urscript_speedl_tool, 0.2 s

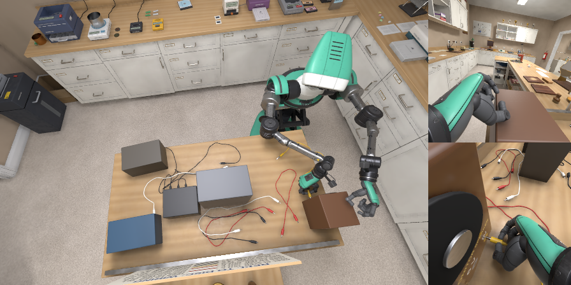R 453 1078 189, 31 85 -43, -95 29 -10, 1, tips 18 34 107, 18 55 109, 6 45 62, -10 43 56, -22 42 51. L 548 893 87, -61 60 -52, -41 32 85, 11, tips 22 -29 104, 17 -68 108, 6 -43 74, -10 -40 66, -21 -39 59. Base. Camera 1110, -5 90 43, 100 5 0

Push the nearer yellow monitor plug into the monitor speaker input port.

speedl(in_tool([0.021, -0.004, 0.010, 0.01, 0.01, 0.04]), a=5) # right
rq_move(255) # right
set_thumb([0.000, 0.025, -0.015]) # right
set_index([0.005, -0.015, -0.020]) # right
set_middle([0.000, 0.000, 0.000]) # right
set_ring([0.000, 0.000, 0.000]) # right
set_little([0.000, 0.000, 0.000]) # right
speedl(in_tool([0.000, 0.000, 0.000, 0.00, 0.00, 0.00]), a=5) # left
rq_move(199) # left
set_thumb([0.000, 0.000, 0.000]) # left
set_index([0.000, 0.000, 0.000]) # left
set_middle([0.000, 0.000, 0.000]) # left
set_ring([0.000, 0.000, 0.000]) # left
set_little([0.000, 0.000, 0.000]) # left
set_base([0.000, 0.000, 0.00])
